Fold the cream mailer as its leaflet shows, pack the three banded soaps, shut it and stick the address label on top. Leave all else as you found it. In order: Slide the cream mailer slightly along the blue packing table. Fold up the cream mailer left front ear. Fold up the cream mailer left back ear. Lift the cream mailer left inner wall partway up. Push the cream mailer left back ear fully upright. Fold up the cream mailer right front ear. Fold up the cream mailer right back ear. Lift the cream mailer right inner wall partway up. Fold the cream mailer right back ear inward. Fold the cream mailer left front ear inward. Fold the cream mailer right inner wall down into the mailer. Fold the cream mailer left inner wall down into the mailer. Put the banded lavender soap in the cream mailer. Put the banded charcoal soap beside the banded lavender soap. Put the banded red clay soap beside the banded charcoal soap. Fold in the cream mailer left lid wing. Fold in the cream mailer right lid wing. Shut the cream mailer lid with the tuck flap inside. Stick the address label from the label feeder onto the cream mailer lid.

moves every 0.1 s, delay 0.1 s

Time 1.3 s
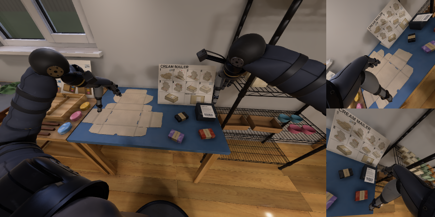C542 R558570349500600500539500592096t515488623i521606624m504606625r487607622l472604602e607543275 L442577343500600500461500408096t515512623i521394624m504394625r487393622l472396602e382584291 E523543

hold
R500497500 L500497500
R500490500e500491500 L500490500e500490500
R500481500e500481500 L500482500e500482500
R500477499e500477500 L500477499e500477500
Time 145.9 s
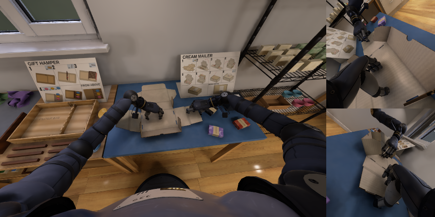C552 R549652356472596508404472497030t516516607i516577608m506543574r490540566l478539560e616588289 L486650347500600501401501486061t515493624i522418625m504416625r488415621l473413610e418613282 E495552

Li499496500
Lt500495500
R500502504
R500503505 Lt499494501i499495501m500498501
R499502505t499500500
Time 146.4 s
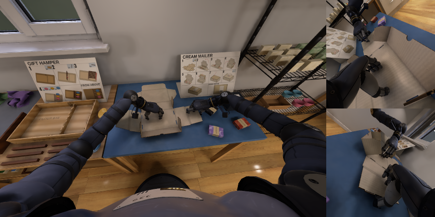C552 R549652356472596508404472497030t516516607i516577608m506543574r490540566l478539560e615588289 L486650347500600501401501486061t515493624i521417625m504416625r488415621l473413610e418613282 E495552

Lt499493501i498495501m501498502
hold
Li498495501
Li498494500
R498499503499498498500 Lt499493501
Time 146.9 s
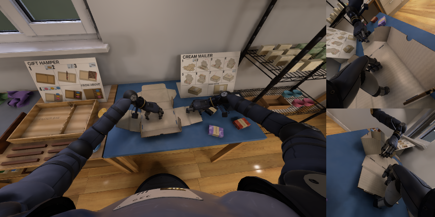C552 R549652357472596508404472497030t516516607i516577608m506543574r490540566l478539560e615589290 L486650347501600501401501486061t515492624i521417626m504415626r488415621l473413610e418613282 E495552

R496496503500497496500t500501500
R494492503500498495500
R493489502500500495500 Lt499493500i501500500m500501500
R490489501499500495500 Lt500487499i501505500m500503500
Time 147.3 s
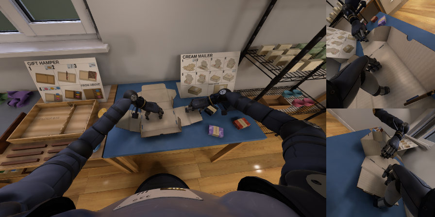C552 R547648356478597508403478494029t516516607i516577608m506543574r490540566l478539560e615586291 L486650347500600501401500485062t516492625i520414626m505416625r488415621l473413610e418613282 E495552

R487488501499500495500t500500499 Lt501477497i501511499m500506499
R483483500e501488506 Lt501472496i501513499m499507499
R479477499 Lt501474497i500512500m499505500
R476472499 Lt500479498i500511500m499500500
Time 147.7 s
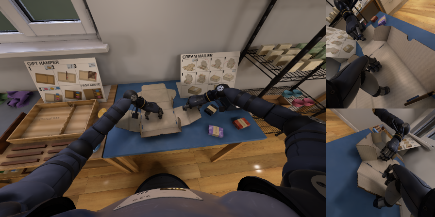C552 R541641355482598508402483495030t516516607i516577608m506543574r490540566l478539560e616581293 L486650347500600501401500485056t516489624i521414625m504422624r488415621l473413610e418613282 E495552

R473471498 Lt500487499i500509500m500497500
R470470498 Lt500492500i500507500m500496500
R468472498 Lt500495500i500506500
R465476498e490491515 Lt499496500i500505500
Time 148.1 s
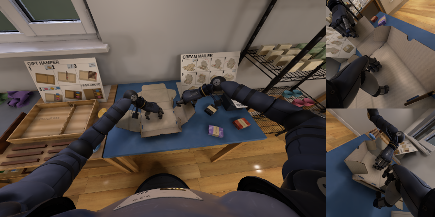C552 R529627353482598508402483495029t516516607i516577608m506543574r490540566l478539560e614578297 L486650347500600501401500485057t516489624i520414625m504419624r488415621l473413610e418613282 E495552

R464482497 Lt499497501i501504501m500498501
R476491499 Lt499498501i501503501
Lt499499501
R499502503 Li501502500m500498500
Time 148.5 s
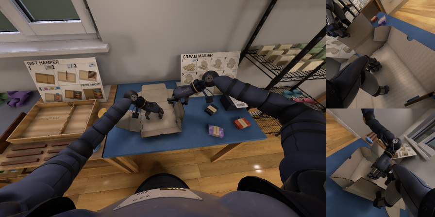C552 R519622352482598508402483495029t516516607i516577608m506543574r490540566l478539560e611576301 L486650347500600501401500485058t516489624i521414625m504418625r488415621l473413610e418613282 E495552

L497522498t499500500
hold
R507504504
R530511508 Lm500498501
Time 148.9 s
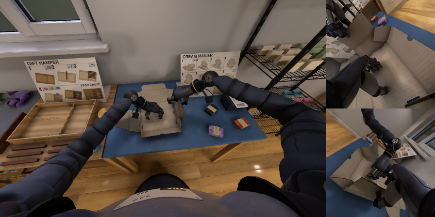C552 R520622352482598508402482494029t516516607i516577608m506543574r490540566l478539560e611576301 L486650347500600501401500485058t516490624i521415625m504418625r488415621l473413610e418613282 E495552

R552519511
R560526512 Lt499500501
R553524514i501494500e512501485
R535504519501499498500t500501500i500496500
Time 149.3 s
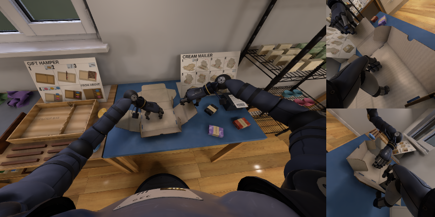C552 R543631356482598508402482495028t516517607i516576608m506543574r490540566l478539560e617578293 L486650347500600501401500485058t516490624i521415625m504418625r488415621l473413610e418613282 E495552

R513482526502498496500t501507499i501494498m500500499r500500499l501500499
R488472534502497494500t501505500i501496500m500500501r499500500l501500500
R469475540503496492500t501507500i501495500 Lt499500500
R459485541504496492500t500502500i500496501m500500501
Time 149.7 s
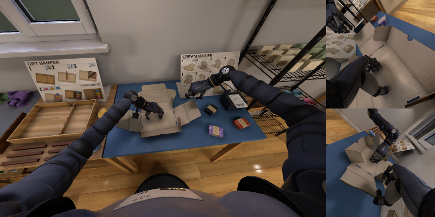C552 R541622368488599511401489490019t517522606i517570608m506543574r490540566l479539560e610574302 L486650347500600501401500485058t516490624i521415625m504418625r488415621l473413610e418613282 E495552

R455499537504498493500t500501500i500497500e456493536
R454517530503499495500t501502500i500498500r501500500
R455531523503500496500t501503500
R462542518502500497500t500502499i500497499
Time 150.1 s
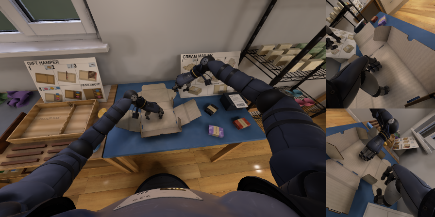C552 R523626381496599515401498487015t517525606i517567608m506543575r490540566l479539560e591574315 L486650347500600501401500485058t516490624i521415625m504418625r488415621l473413610e418613282 E495552

R472546513502500498500t500508497i501491496m500500497r500501498l500500498
R486543508t500501500i500499500m500501500r499500500l500499500
R496534504i499503501
R500519503t500498502i499505502m500500501r500500501l500500501
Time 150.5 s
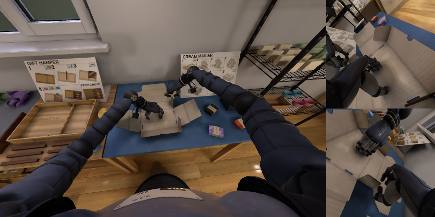C552 R516642383498599517401500487011t517528606i518564607m506544574r490540566l479539560e580582317 L486650347500600501401500485059t516490624i521415625m504418625r488415621l473413610e418613282 E495552

R499508502
hold
hold
hold
hold
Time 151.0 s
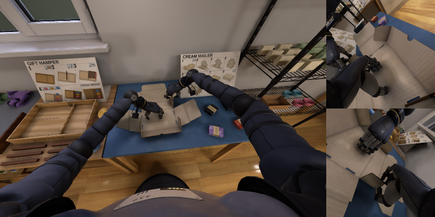C552 R515643383497598517401500487012t517528607i517566608m506543574r490540566l479539560e580582316 L486650347500600501401500485059t516490624i521415625m504418625r488415621l473413610e418613282 E495552

hold
R500503502
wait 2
Rt500502499i500499500
Rt500505499i500495500
Rt500505500
Ri500495500
Ri500495500
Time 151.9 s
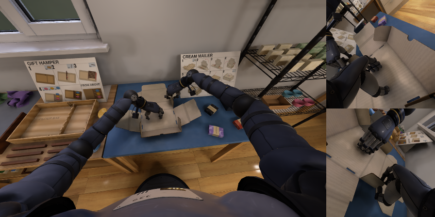C552 R516643383497598517401500487006t517532606i518562608m506543574r490540566l479539560e580582316 L486650347500600501401500485059t516490624i521415625m504418625r488415621l473413610e418613282 E495552

Rt500501500i500495500
Rt500502500i500495500
Rt500503500i500495500
Rt500503500i500495500
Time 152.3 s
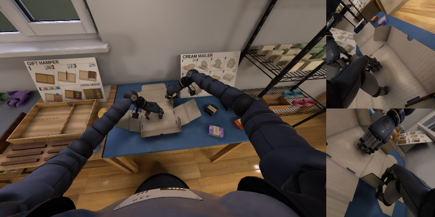C552 R515643383497598517401500487001t517534607i518557608m506543574r490540566l479539560e580582316 L486650347500600501401500485059t516490624i521415625m504418625r488415621l473413610e418613282 E495552

Rt501503500i501495500m500500501
Rt500503500
Rt500500499i500499500
Rt501504497i501495497m500500499r500500499l500500499
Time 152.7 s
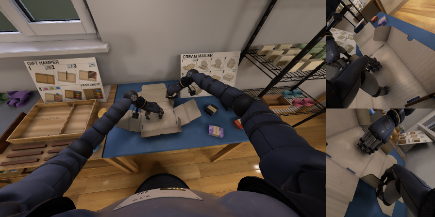C552 R515643383497598517401500487000t517537607i519552609m506543574r490540566l479539560e580582316 L486650347500600501401500485059t516490624i521415625m504418625r488415621l473413610e418613282 E495552

Rt501510493i502489492m500500497r500500497l500500497
Rt503517489i504484487l501500497
Rm500500497r500500497
Rt502518489i503483487m500500497r500500497l501501497
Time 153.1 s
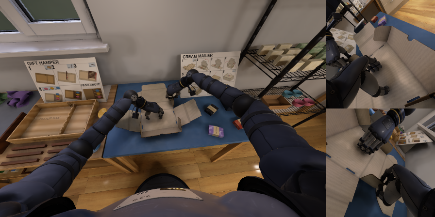C552 R515643383497598517401500487000t518538606i519552608m507543571r490540563l479539557e580583316 L486650347500600501401500485059t516490624i521415625m504418625r488415621l473413610e418613282 E495552

R500501501m500500497
R501499499501501500500i504483487m500500497r500500497
R502497496502500500500m500500497r500500497l500500498e514495497
R502495493503500500500
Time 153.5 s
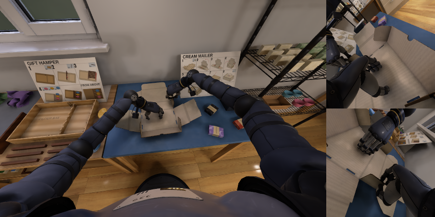C552 R516642382497598519401499487000t517538606i519552608m507543568r490540560l479540554e583582315 L486650347500600501401500485059t516490624i521415625m504418625r488415621l473413610e418613282 E495552

R502493490503500500500t503517489m500500497r500501497l500500498
R503492486504500500500
R504493482504500500500
R504494480504500501500i504482486m500501498r499501499l500501499
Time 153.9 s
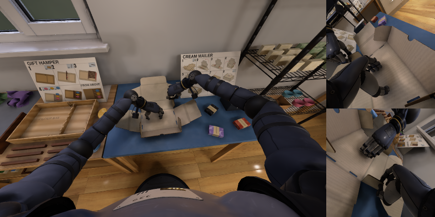C552 R517638377497596526401500487000t518538606i519552609m507543565r491541557l479540552e592580312 L486650347500600501401500486059t516490624i521415625m504418625r488415621l473413610e418613282 E495552

R504498478505500501500
R504501477505500500500
R504504477504500500500m500501499r500502499l500501499
R504507478504500500500
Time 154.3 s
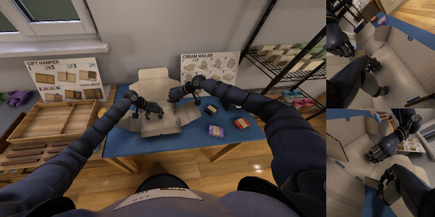C552 R518637368495594534401500487000t518538606i519552609m507545563r490542556l478541551e602580306 L486650347500600501401501486059t516490624i521415625m504418625r488415621l473413610e418613282 E495552

R504510480504500500500
R503512482504500501500e515500488
R503513485503500501500
R503513489502500500500
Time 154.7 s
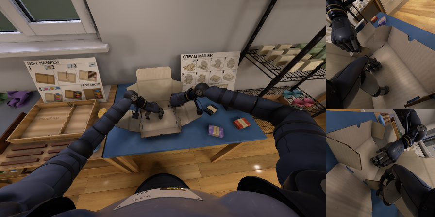C552 R519639360494591541401499487000t518538606i519552609m507545563r490543556l478542551e608580301 L486650347500600501401500485059t516490624i521415625m504418625r488415621l473413610e418613282 E495552

R502514494
R501514498500501499500
R501515501
R501516503
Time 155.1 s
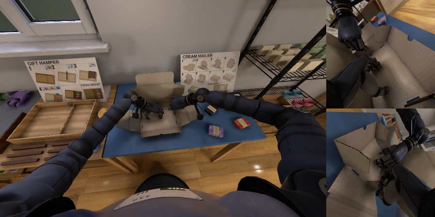C551 R519641358494590543401499487000t518538605i519552608m507545563r490543556l478542551e609581300 L486650347500600501401500485059t515490624i521415625m504418625r488415621l473413610e418613283 E495552

R502516505
hold
hold
hold
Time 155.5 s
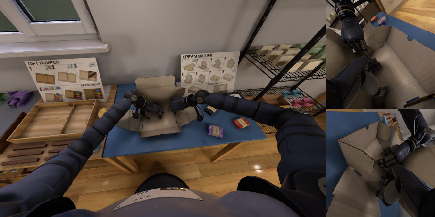C551 R520643358494590543401500487000t518537605i520551607m507545563r490543556l478542551e609582300 L486650347500600501401501485058t515490624i521415625m504418625r488415621l473413610e418613283 E495552

hold
Ri504484489
hold
hold
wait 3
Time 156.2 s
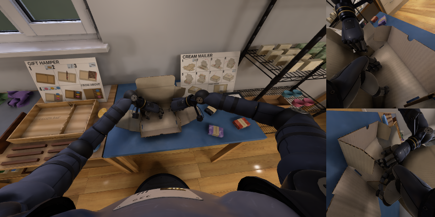C551 R520643358494590543401500487000t518538604i519551606m507545563r490543556l478542551e609582300 L486650347500600501401500485058t515490624i521415625m504418625r488415621l473413610e418613283 E495552

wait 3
L497514497
L499507496498500501500
L501500495498499500500
L502492494499498500500
L503481495500493500500t500501500i500500501
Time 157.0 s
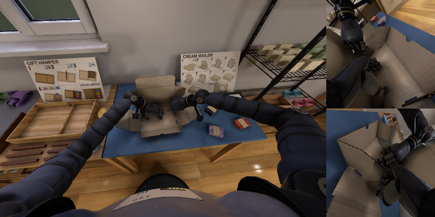C552 R520643357494590543401500487000t518538604i519551606m507545563r490543556l478542551e610581299 L486649344500600500401500484059t515490624i521416625m504416625r488415621l473413610e417613280 E495552

L502473496500487500500i500499500
L500467495500482500500
L499464493500478500500
L497469489502473497500
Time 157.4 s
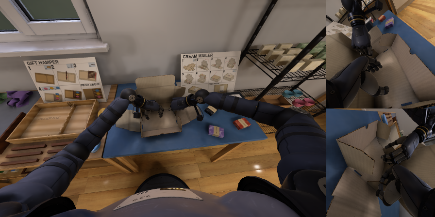C552 R520643358494590542401500487000t518538605i519551606m507545563r490543556l478542551e609582299 L487637342500600501407500464060t515491624i521415625m504416625r488415621l473413610e414613279 E495552

L493477487505469495500
L490484485507467494500
L489486484508466493500
L488489483508466493500
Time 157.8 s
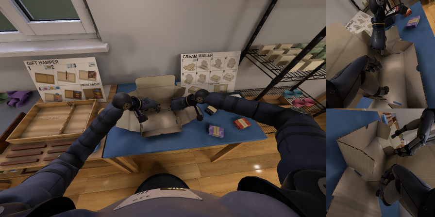C552 R520643358494590542401500487000t518538605i519551607m507545563r490543556l478542551e609582299 L484627336505599510433511427060t515491624i521415625m504416625r488415621l473413610e411620267 E495552

L487491483508465493500
L484495481509465493500
L481499480511466494500
L480503480511466495500
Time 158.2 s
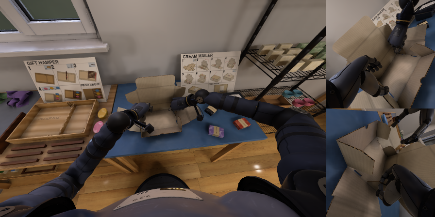C552 R520643358494590542401500487000t518538605i519551607m507545563r490543556l478542551e609582299 L477622328507596527479528406060t515491624i521415625m504416625r488415621l473413610e416629249 E495552

L482506482510468496500
L486510487507478498500
L491512492503489500500
R501508502 L495510497
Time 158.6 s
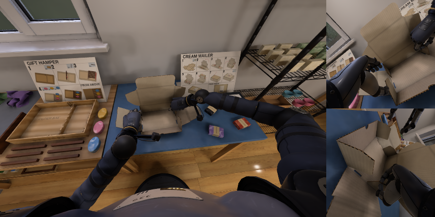C552 R520643358494590543401499487000t518538605i519551607m507545563r490543556l478542551e609582299 L470624321499591541517540410060t515491624i521415625m504416625r488415621l473413610e422633234 E495552

hold
L500502501500500500500
hold
hold
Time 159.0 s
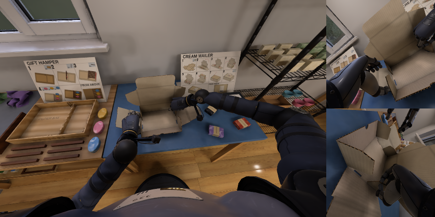C552 R520643358494590543401500487000t518538605i519551607m507545563r490543556l478542551e609582299 L469626321498591541519541411060t515491624i521415625m504416625r488415621l473413610e422632232 E495552

hold
hold
L501502503
hold
L500502503
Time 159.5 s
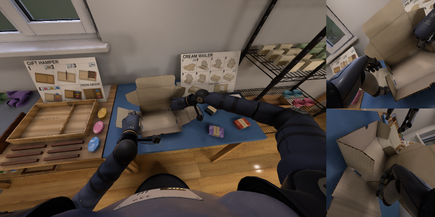C552 R520643358494590543401500487000t518538605i519551607m507545563r490543556l478542551e609582299 L469626321498591541518541411060t515491624i521415625m504416625r488415621l473413610e422632232 E495552

hold
hold
hold
L500504506
L500506511
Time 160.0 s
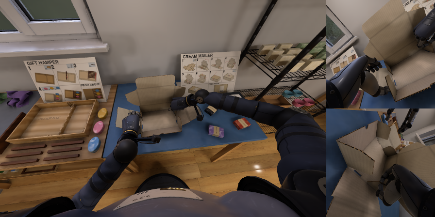C552 R520643358494590543401500487000t518538605i519551607m507545563r490543556l478542551e609582299 L469627322498591541518541411060t515491624i521415625m504416625r488415621l473413610e422632233 E495552

L499506512499500500500
L498505512498500499500
L497504516495500499500
L496505521493500499500e502498523
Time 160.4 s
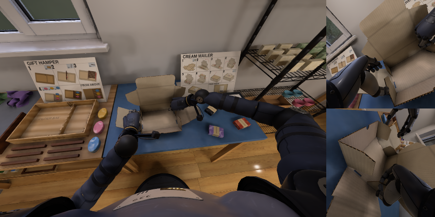C552 R520643358494590543401500487000t518538605i519551607m507545563r490543556l478542551e609582300 L468628327500592538519538409061t514492624i521415625m504416625r488415621l473413610e423633238 E495552

L495509525491500499500t501499501
L494513527489500499500
L494516526488500498500
L495518525488499498500
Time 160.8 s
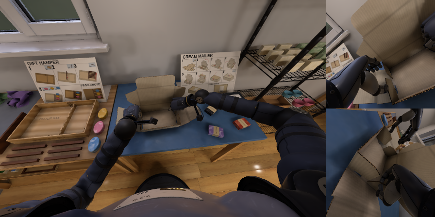C552 R520643358494590543401499487000t518537605i519551607m507545563r490543556l478542551e609582300 L466630336502597524519523405053t515484624i521415625m504416625r488415621l473413610e425631250 E495552

L496519521488499498500t500508500
L497519516487500498500t500510500
L498517509488500498500t499512500
L498519505489500499500t500510501
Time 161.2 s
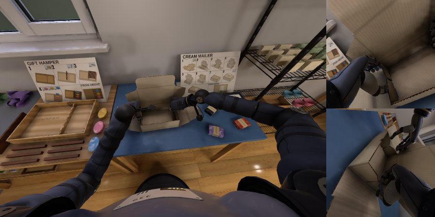C552 R520643358494590543401500487000t518537605i519552607m507545563r490543556l478542551e609582300 L465633342507600506521505402057t516488624i521415625m504416625r488415621l473413610e428629260 E495552

L499518502493500500500t500509501
hold
Lt499508500
Lm500499500
R501507502t502514493i503487492
R501502503t501505498i501495498 Li499499501
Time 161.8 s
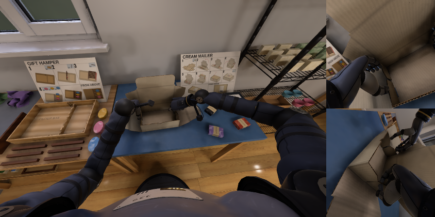C552 R519643358494590543401500487000t518537605i519551607m507545563r490543556l478542551e609582300 L465633343507600502521500402059t516490625i521416625m504416625r488415621l473413610e429628262 E495552

R501497504499499500500t500499500i500501500
R501496505t500497500i500502500 Lt499508500
R501494504t500500499i500500499 Li500498501
R500483502t500499500i500501500 Lt499508499
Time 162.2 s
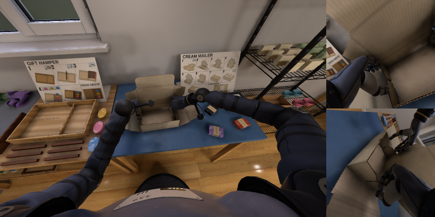C552 R520641358494590542401499487000t518536605i519553608m507545563r490543556l478542551e609581300 L465633343507600502521501402059t515491625i520417626m504416625r488415621l473413610e429628262 E495552

R503470501499500500500t500494500i499507499m500500501r500499501l500500501 Li501497500m500499499
R515464500496500501500t499487501i497519499m500499505r500498504l500498504
R530467499491499503500t498481504i497522500m500498507r500499503l500499503 Li501496500
R543479497487498505500t497481510i497522507m500498508r500498506l500499504 L499517498t499507500
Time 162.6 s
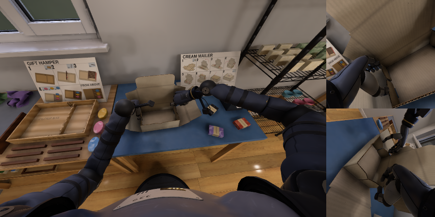C552 R527628358492593537401497486018t517524607i517569607m507544567r490542559l478540554e615575297 L465633343507600503521501402060t515491624i521417625m504415625r488415621l473413610e429629261 E495552

R551491496485498506500t497488506i498512506m500500506r500499504
R554497496484498506500t498493503i499507505m500500504r500500504l501498504e517494481 Li500496500
R554497497484498506500r500500503e514493484 Lt500506500m500499500
R552497497485498506500t500498500m500500502l501499503 Li500495501m500499501
